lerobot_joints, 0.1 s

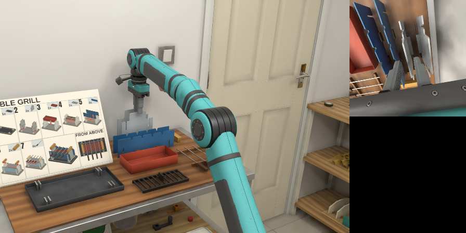R joints -1 33 51 0 96 88, 964 9 171, 0 0 -100, 100 5 0, 25. Camera -498 699 742, 81 -48 -35, -50 -87 6
{"j1.pos": -0.6, "j2.pos": 32.6, "j3.pos": 51.2, "j4.pos": -0.1, "j5.pos": 96.0, "j6.pos": 87.7, "grip.pos": 23}

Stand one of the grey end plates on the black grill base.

{"j1.pos": -0.6, "j2.pos": 31.9, "j3.pos": 54.9, "j4.pos": 0.2, "j5.pos": 92.7, "j6.pos": 87.7, "grip.pos": 23}
